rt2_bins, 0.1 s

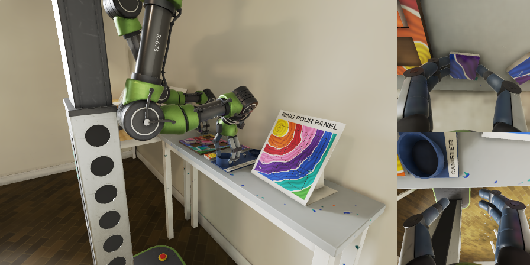R 313 -165 88, 0 0 -100, 6 -100 0, 55, tips 0 -37 145, 12 36 147, -12 36 147. L 556 341 22, 0 -2 -100, 11 99 -2, 47, tips 0 32 145, 12 -32 146, -12 -32 146. Base. Camera -198 -737 420, 53 79 -30, 83 -56 0

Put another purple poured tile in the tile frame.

0 128 128 128 128 128 128 142 128 128 128 128 128 128 128 128 128 125 124 133 129 128 121 189 128 128 128 128 128 128 128 128 128 128 128 128
